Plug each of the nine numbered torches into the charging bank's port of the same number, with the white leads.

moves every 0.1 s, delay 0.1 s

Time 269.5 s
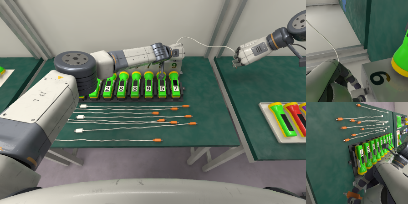C555 R595600370501582557409525467002t517535624i516557626m506545563r490542556l478541551e632547276 L532619411499556583400503497004t515465624i516439625m507455563r490457556l478458551e450566320 E500555

L499503501
L499501501t504488496i502513496
Rt499508498i501490497 L500500501t501496499i500504499
L500500501499500500500t499501500i500499500
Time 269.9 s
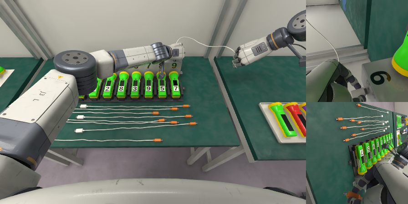C555 R595600370501582557409525467002t517535624i516557626m506545563r490542556l478541551e632547275 L532618411499557582400503497004t516466624i516439625m507455563r490457556l478458551e450566320 E500555

L500499500t499503500i500497500
L499497500t500503500i500497500
L500491501
L501484503t500496500i500503500m500502511r500503510l501503509
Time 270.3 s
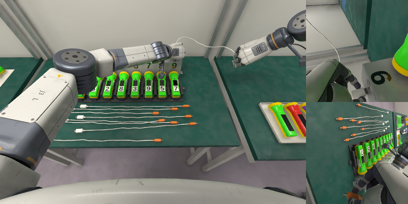C555 R595600370501582557409525467002t515534625i516556626m506545563r490542556l478541551e632547275 L532618410499558582400503497008t515468624i516436625m507455563r490457556l478458551e450565319 E500555

L502483503t500496500
L502487502
L501493501i500501500
Rt501509498 Lt501492498i501508498m500499499r500499499l500499499
